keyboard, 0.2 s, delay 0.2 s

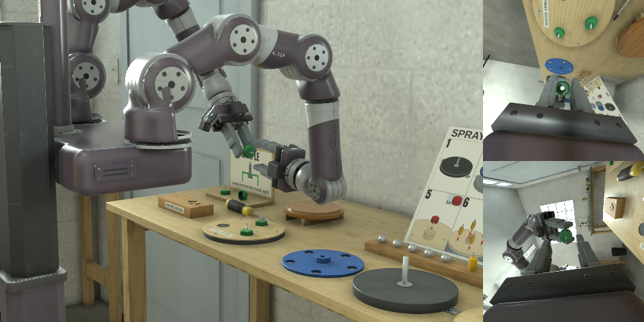R 49 247 1531, -58 -17 80, -9 99 14, 48. L 9 244 1583, 38 77 -52, 80 1 59, 28. Base. Camera 447, 0 17 99, 100 -1 0

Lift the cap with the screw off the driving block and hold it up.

R> a9 r1 w12 L> x6
